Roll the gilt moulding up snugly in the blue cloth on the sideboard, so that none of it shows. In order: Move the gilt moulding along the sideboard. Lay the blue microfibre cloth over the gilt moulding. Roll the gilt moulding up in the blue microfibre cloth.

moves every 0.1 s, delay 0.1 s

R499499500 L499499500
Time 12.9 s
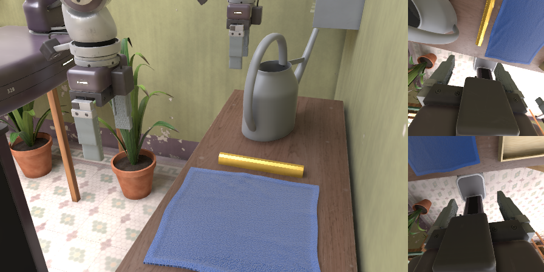C528 R461571373501600500477500403094e427451372 L519562452500600500476500403094e466460457

B503504499
B511512495
B518520492
B519521492
B512513495
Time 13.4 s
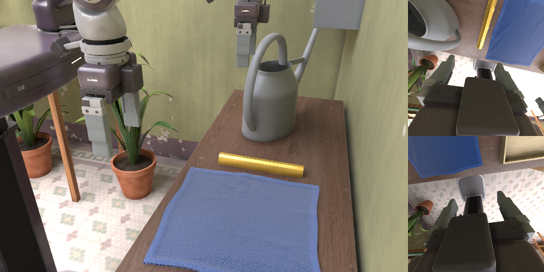C528 R467571377501600500475500403094e434451376 L527562455500600500475500403094e474460461

hold
hold
hold
hold
hold
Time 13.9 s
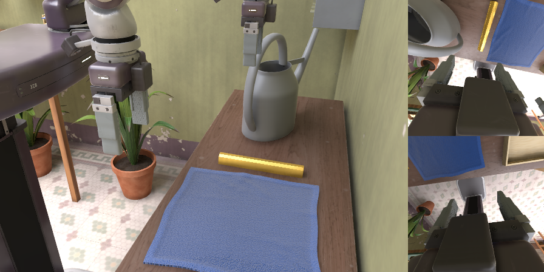C528 R467570377501600500475501403094e435451376 L527561454500600500474500403094e475459461

hold
hold
hold
hold
R499502498500494500497 L500505495500501500495
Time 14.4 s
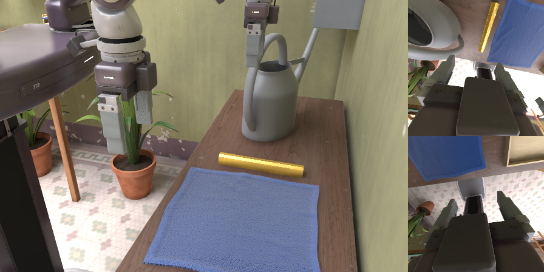C528 R468570377501600500475500403094e435451377 L528561455500600500474500403094e475459461

R503507496500487500500 L505515490500502500484
R506513493500477500500 L509528483500502500500
R507518491500468500500 L511538477500503500493
R507521489500462500500 L511544477500503499500
R507523488500458499500 L509547481500503499500
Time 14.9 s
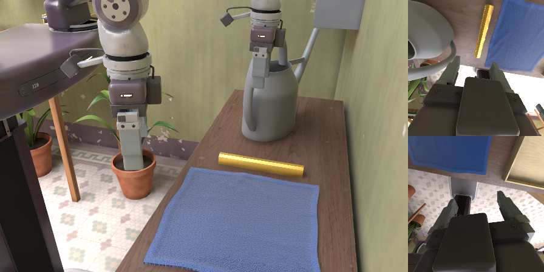C528 R472579373500600500522500403091e443457374 L533578446499600500470500405071e485472455

R507523489500456499474 L505548488
R508523489500456500465 L502548494
R508524488500457500500 L501547498
R508525488500458499495 L501546499
R508529490500465499500 L501543499
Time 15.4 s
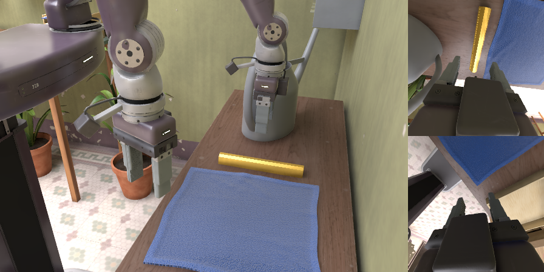C528 R477592367500600500586500449051e454469369 L535604442499600500468500405071e494491451

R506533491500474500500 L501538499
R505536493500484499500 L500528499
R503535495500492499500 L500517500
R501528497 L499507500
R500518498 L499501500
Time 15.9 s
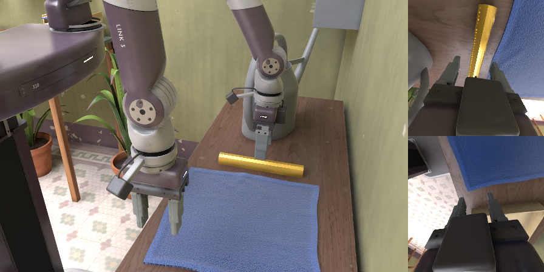C528 R479611364500600501597501474051e463485366 L536618442500600500468500405071e497503451

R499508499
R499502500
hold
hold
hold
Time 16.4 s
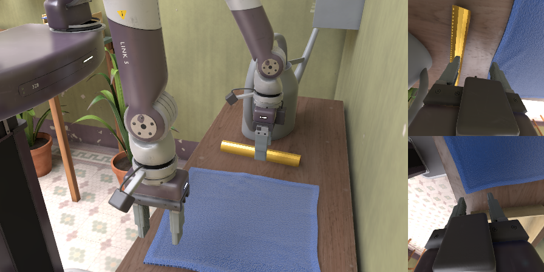C528 R479613363500600500597500474051e464487365 L536618442500600500468500405071e497503451

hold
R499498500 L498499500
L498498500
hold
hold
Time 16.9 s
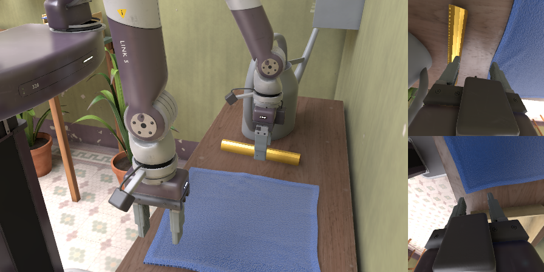C528 R479613363500600500597500474051e464487365 L536617442500600500468500405071e497503451

hold
L502499507500501500497
L506499514500503500500
R499499501 L510500522500504500496
L513500527500504500497
L512499525500504499500
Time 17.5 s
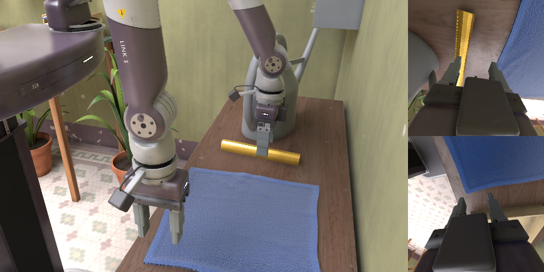C528 R479613363500600500597500474051e464487365 L539618449500600500464500407065e499505457

L508499518500503499500
L503500508
L501499502
hold
hold
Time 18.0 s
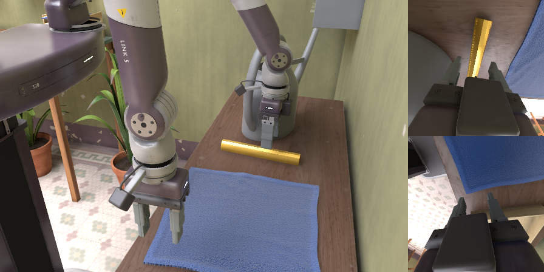C528 R479613364500600500597500474051e464487365 L543618455500600500461500408065e499506460

L499503500
L499507500500500500497
L499513500
L499518500
L499520500
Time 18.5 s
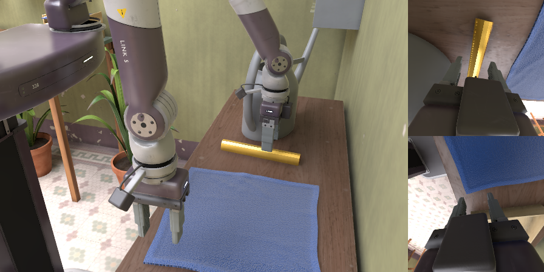C528 R479613364500600500597500474051e464487365 L543622455500600500461500408062e500511460

L499519500
L500514500
L500509500500500500497
L499504499
L499504499500500500460
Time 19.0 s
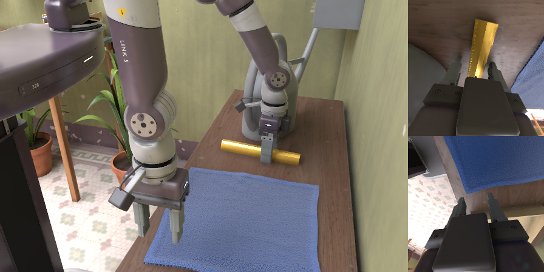C528 R479612364500600500597500474051e464487365 L543630455500600500461500408059e500518460

L499504500500500500460
L499504501500500500465
hold
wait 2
L498500498
L497494495
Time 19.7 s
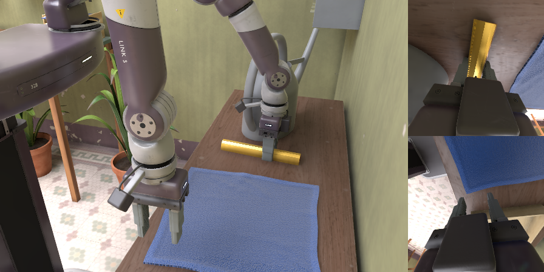C528 R479613363500600500597500474051e464487365 L543630455500600500461500408035e500518459

R499499500 L494486489500502500500
L492479482500506500500
L487480471500514500500
L484486461500521500500
L482493454500528500500
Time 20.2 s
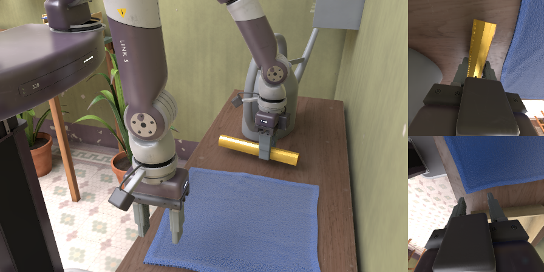C528 R479612364500600500597500474051e464487365 L538622442501600500444501417035e498508451

L480497450500533501500
L479498448500535501500
L478498448499535500500
L478498448499534500500
L479498448500534500500
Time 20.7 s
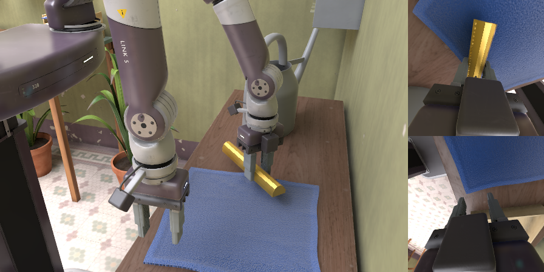C528 R479613363500600500597500474051e464487365 L527621415500600500406500466035e491507433

L479499448500535500500
L479500449499534501500
L483502455499528500500
L485506464499521500500
L490510476499513500500
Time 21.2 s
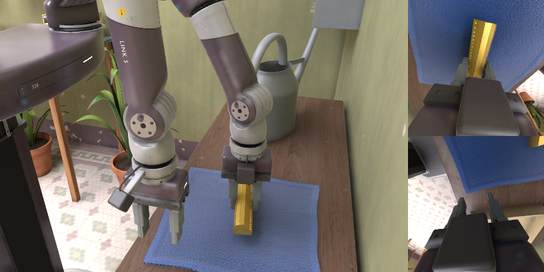C528 R479613363500600500597500474051e464487365 L517623390500600500402500521035e483512418

L494513485499506500500
L496511492
L498507497500500500523
L499503499
hold
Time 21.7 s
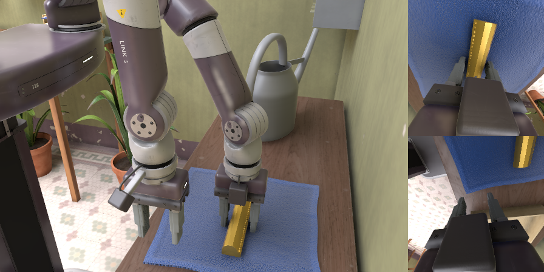C528 R479613363500600500597500474051e464487365 L515628385500600500404500526058e481518415

hold
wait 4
L499499502
hold
hold
hold
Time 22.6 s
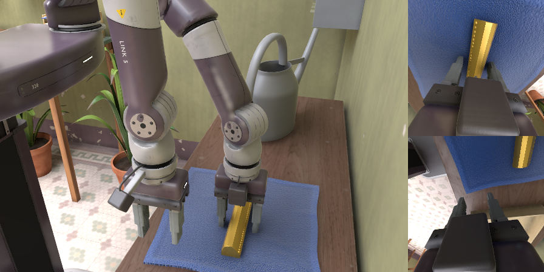C528 R479613363500600500597500474051e464487365 L515628385500600500404500526058e481518415

R499500504500500500497 L500492504
R498502508 L501485508
R498504513 L498478515
R497505517499500500497 L492476522500500500494
R497505519 L480482530
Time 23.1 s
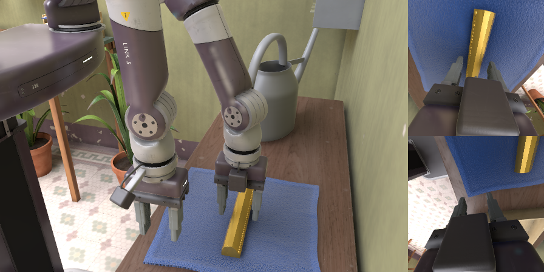C528 R479614368500600500597500474045e465488369 L514620391500600500404500526052e482507418

R497505520 L469492536500500500495
R497506520 L462498539
R497506519500499500496 L460501540501500501495
R498506518 L460502539
R498506517 L461502537
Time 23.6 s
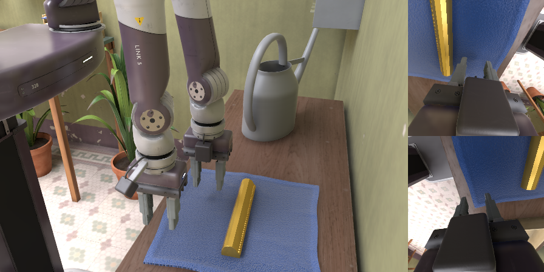C528 R478618378500600500597500475041e466492378 L496619411500600500404500526042e479494424

R497504514 L469501530
R498502510e499502505 L479500520e502496503
R499501505 L489500510
L496500503500500500497
L499500500500500500497
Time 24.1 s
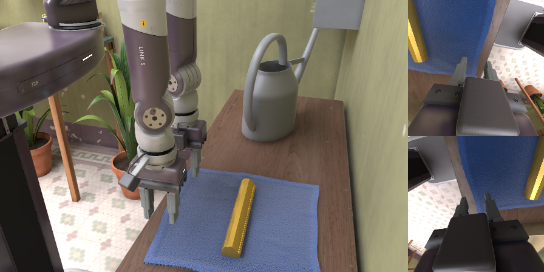C528 R477620383500600500597500475041e466493382 L486619421500600500404500526039e479492426

hold
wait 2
R499503500 L499503500
R499509500 L499509500
R499515501 L500517500
R499519501 L500521500
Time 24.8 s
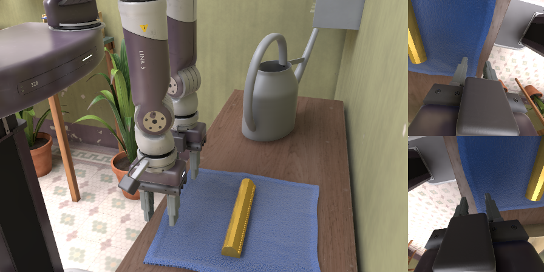C528 R477622383500600500597500475041e467497382 L486622420500600500404500526039e480497425

R499516501 L499518500
R499511501500500499487 L499513500500500500489
R499505500 L499506500
R501501500500501500476 L499502501500501500488
R501500499 L500502500
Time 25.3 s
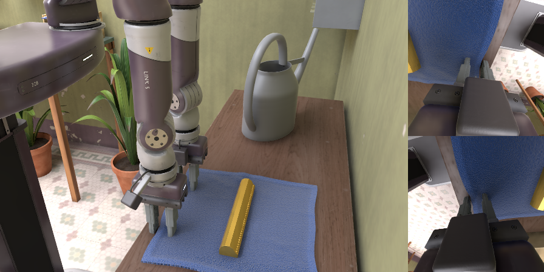C528 R478629383500600500597500475017e468502382 L487629420500600500404500527017e481502424

R501500499500500500492 L500502501500500500492
R501500499500500500492 L501502501500500500492
R500500500 L500502501
R500500500
hold
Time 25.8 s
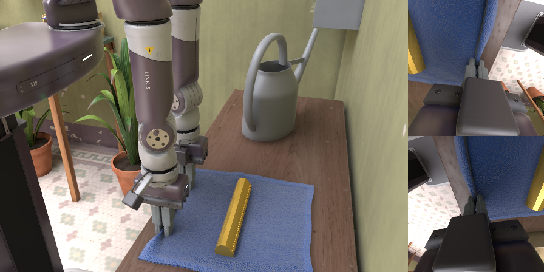C528 R478629383500600500597500474008e468502382 L487629420501600499404501527008e482502424

hold
R502494500 L502496500
R504486499 L504488500
R508476497 L509476498500499500495e496479507
R513468496 L513467497e493473510
R519464494 L520463495
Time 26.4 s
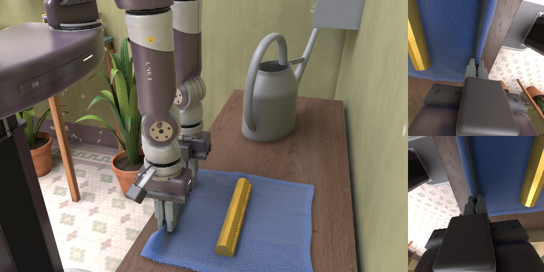C528 R481622382500600500597500474008e467494381 L491622419501600500404501526004e480494427

R527465492 L528464493
R536471490 L537470490
R543479488 L545477488
R547491487 L548490487
R548502487 L549502487
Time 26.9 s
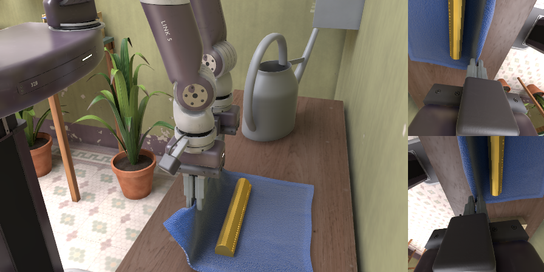C528 R500607377500600500597500474008e468489376 L510606414500600499404500526004e483488431

R545514487 L546515488
R541524488 L542524490500500499500
R533530491 L534530492
R525530493 L527531493
R517524495 L518525495
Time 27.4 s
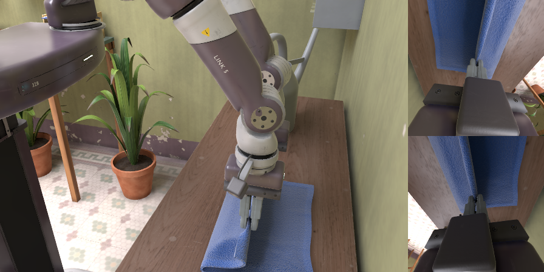C528 R522617371499600500597501474008e475511372 L532617407499600500404499527004e491511430

R511516497500500498522 L511517497500500499526
R505508498
R501500500500500499506 L500500500500500499525
R499493500 L499491500
R498486501500500500510 L497485501499500499515
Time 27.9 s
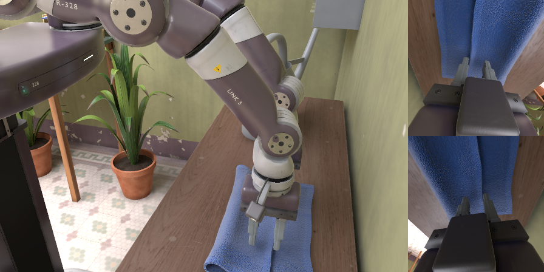C528 R527623369500600501597500474034e476517372 L537623406500600500404500527034e491517430

R493481502 L490481502499500498500
R487479503500500499514 L481481503499500497518
R478485505 L470487503498500496500
R470492508500500499513 L463496505497500495508
R467496509500501498500 L468500505497500495500
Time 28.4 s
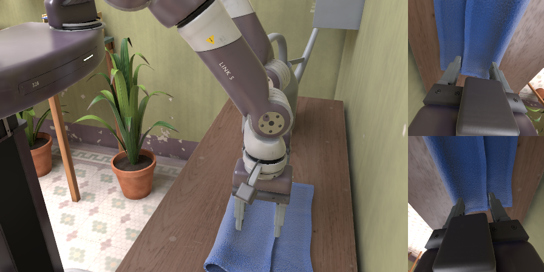C528 R520615371501600501597499474070e473502373 L527615407505600497404506527076e487500430

R468498509500501498505 L478500503498500497500
R474499507 L489500501
R482499505
R491499502500500500500
R496500501 L499499501
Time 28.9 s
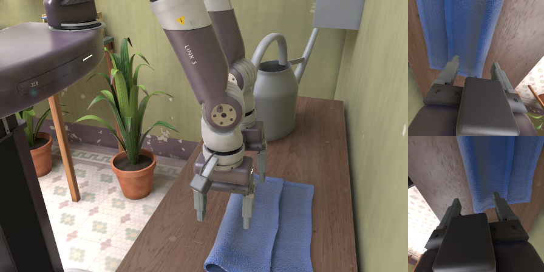C528 R507614375504600500596496473076e470495375 L519615409509599495404510526075e485497429

hold
hold
L499510500498501496500
L500520500496501493494
Re500501500 L499524500495500492500e505517498
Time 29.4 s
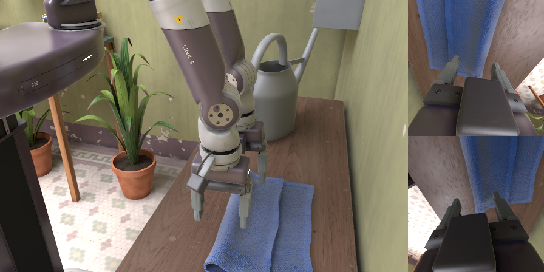C528 R507614375504600500596496473076e470496375 L519619409512599493405514527075e485500429

L500521500495500492486
L499514500497500494500
L499507500499500497460
L500502499
L500502499500500500500
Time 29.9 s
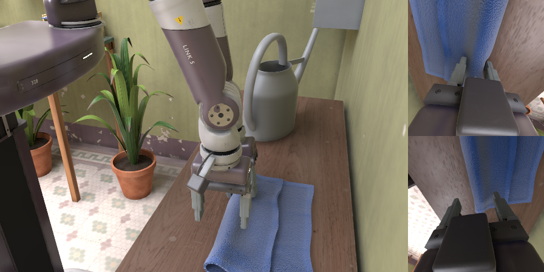C528 R507614375504600500596496473076e470496375 L520626409522597487407524526039e486505429

L499502500
R499500500 L497501501501500501500
R492504502500500497500 L489500503504500508500
R484508505500500494500 L478499506508500515500
R476511507500500493500 L468497509511500518500
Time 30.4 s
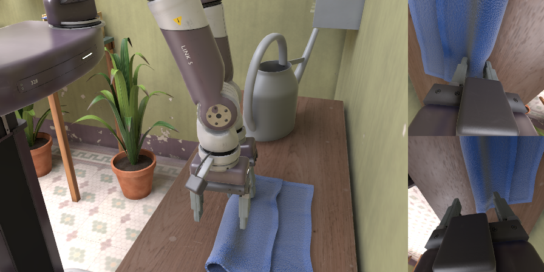C528 R505616375507600500596494473076e469495375 L518626409515598490405517526039e487505428

R472513508500500493500 L463497511511500519500
R474513507500500493500 L465497511509500523500
R477512507500500494500 L467496510505500527500
R478512507501499494494 L469495508502499528500
R480510507501499493500 L472494507501499525500
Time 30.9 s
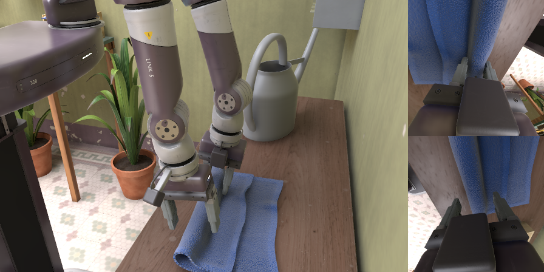C528 R492623379519598500595482474072e466498378 L501624414476597504407475526038e488508428

R483507505501500494488 L478494506501499519500
L488496503501499510500
R497500501500500499460 L495498501
hold
R501500500
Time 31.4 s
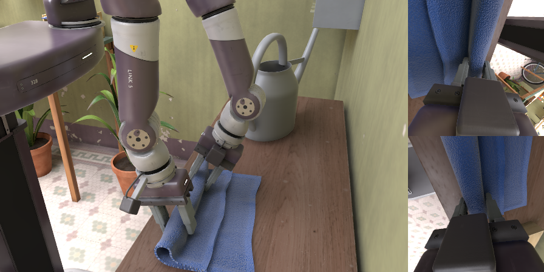C528 R486625381526597502593476474037e465500379 L494623416455589505414455524034e490511430

R501500500500500500500
L498500501500501501528
hold
R499499501500501507500 L499498500500501496522
R497499500498501523500e504500500 L500496500499501488500
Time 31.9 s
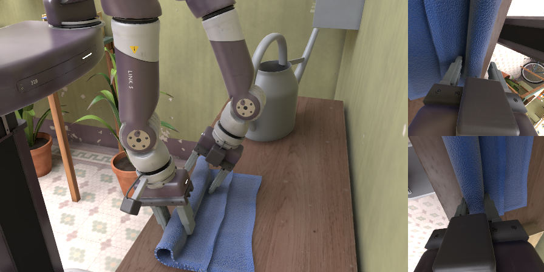C528 R486626381524597502594477474037e466500379 L494623416455589506414455524074e490510429

R495498499500500534500 L501499500498501479500
R494495500507500536500 L502505501499501471500
R495494503513501532500 L503507500496501467500
R496493503514501526500 L502506497486501466500
R497493502510502518500 L500502497482501470494
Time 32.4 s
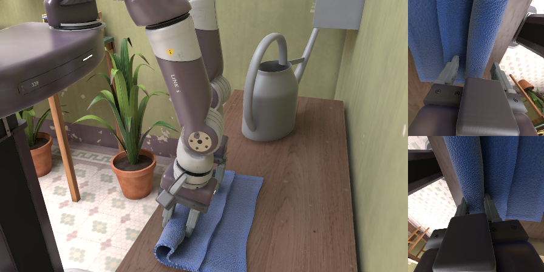C528 R485624381469594512591533475037e472509373 L495625416501600499404501527076e481499425

R498495501505501509500 L500499499488501481500
L500499501495501491488
hold
L500499500500500500460
L500500500
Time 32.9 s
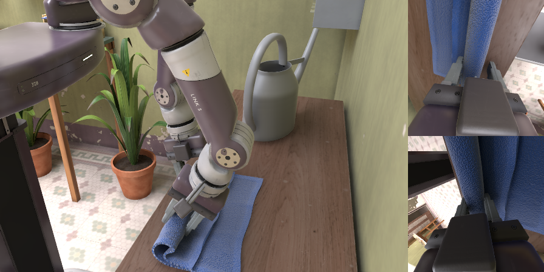C528 R484623381458589519586546477037e473512372 L495625415524596484408528526044e480500426

hold
L498500501500500499500
R499498500501500501525
R500497500 L499500500
R500497500499500498528 L500499500500501500500
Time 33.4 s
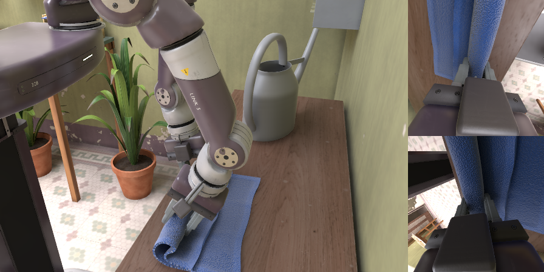C528 R485623381459589519586545477061e473511372 L495625415524596484407527525032e480501426

R500497500495500490500 L500497500501500502500
R500498500490499481500 L499496501505500508500
R500500498486498475500 L497496502513499520500
R501501499487499469500 L496496504517499530500
R503500500494499463500e485483510 L496494502512499535500
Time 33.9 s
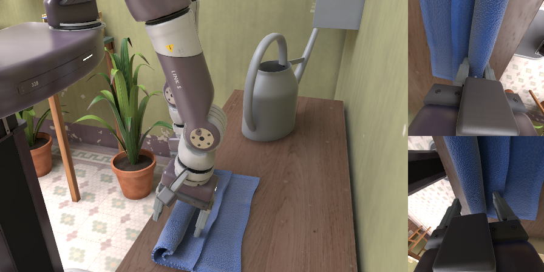C528 R485622380488599503596513473076e468499378 L495624416504600497404504527032e482499425

R503499502499499460500 L495493500505499534500
R502498502496499460500 L496493499501499529500
R500496500492500463494 L496494500500499521500
R499495499490500467500 L497497501500499510500
R500497499492500475488
